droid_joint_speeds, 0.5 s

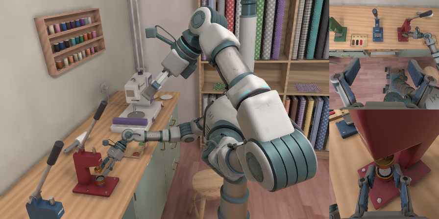R joints 44 7 -37 65 -112 55 -46, 634 60 86, 33 77 -54, 92 -40 -1, 38. L joints 42 130 31 117 -44 94 44, 204 308 643, 68 3 -73, 7 -100 2, 96. Torso joints 426. Base. Camera -69 895 881, 35 -84 -42, -93 -35 -7

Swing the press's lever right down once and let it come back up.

[0.04, 0.28, 0.13, 0.48, 0.24, 0.38, -0.14, 0.32, 0.00, -0.01, -0.01, 0.00, -0.01, 0.00, -0.01, 0.00, -0.001, 0.000, 0.000, 0.000]
